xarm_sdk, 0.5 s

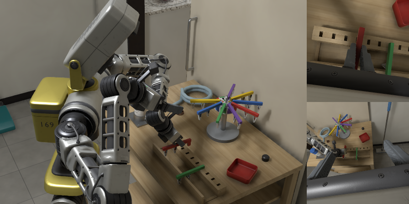R 320 -152 546, 58 60 -55, 70 -72 -5, 110. L 373 193 110, 48 31 -82, 53 -85 0, 11. Base. Camera 368 -1201 1236, -6 83 -55, 100 8 1
right.set_servo_cartesian([320.0, -152.4, 546.0, -174.7, -56.7, 39.8])
right.set_gripper_position(850)
left.set_servo_cartesian([373.2, 192.9, 110.3, -179.7, -35.0, 32.1])
left.set_gripper_position(83)
base.move(0.0, 0.0, 0.0)

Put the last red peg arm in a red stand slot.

right.set_servo_cartesian([319.6, -151.9, 546.3, -174.8, -56.7, 39.8])
left.set_servo_cartesian([404.2, 257.7, 217.0, -179.7, -34.7, 2.5])
left.set_gripper_position(0)
base.move(-0.2, -0.1, 0.0)
